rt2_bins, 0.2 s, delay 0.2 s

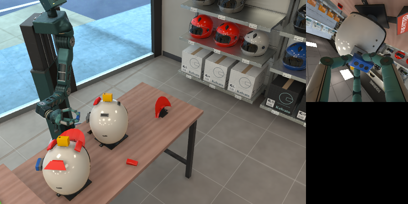R 278 -435 192, 97 21 -14, -21 98 2, 32, tips 0 -22 150, 22 13 151, -22 13 151. Base. Camera 998 -1718 1424, -14 77 -62, 99 17 -1

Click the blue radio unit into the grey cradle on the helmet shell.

0 129 128 128 128 128 128 225 128 127 129 128 128 128 128 128 128 128 128 128
